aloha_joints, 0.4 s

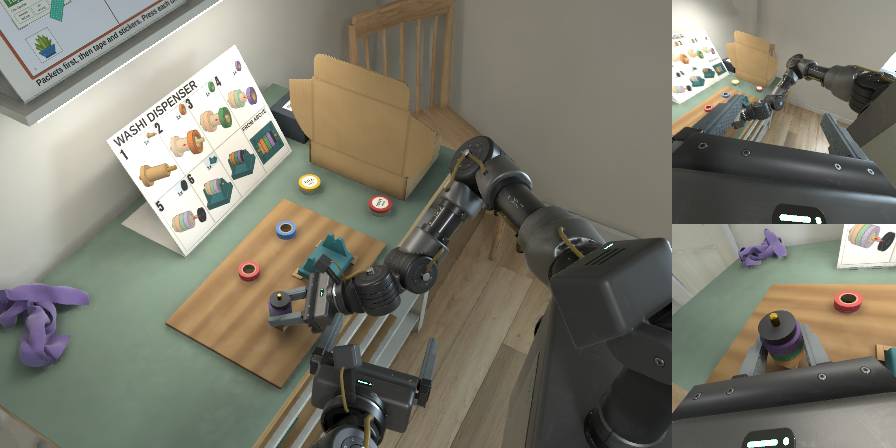R joints 67 60 -114 119 30 -43 -110, 575 -293 53, 89 22 -41, 24 -97 0, 44. L joints 95 27 -63 143 -40 -16 -58, 319 -71 402, 3 -97 -24, -100 -3 -1, 110. Torso joints 666. Camera 233 383 1086, 22 -65 -72, -94 -33 1
[1.654, 0.467, -1.091, 2.502, -0.700, -0.279, -1.008, 1.00, 1.167, 1.056, -1.985, 2.080, 0.521, -0.751, -1.917, 0.40, 0.666]

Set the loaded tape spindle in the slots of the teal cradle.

[1.653, 0.468, -1.092, 2.505, -0.700, -0.281, -1.008, 1.00, 1.230, 1.081, -1.985, 2.131, 0.441, -0.792, -1.855, 0.32, 0.666]
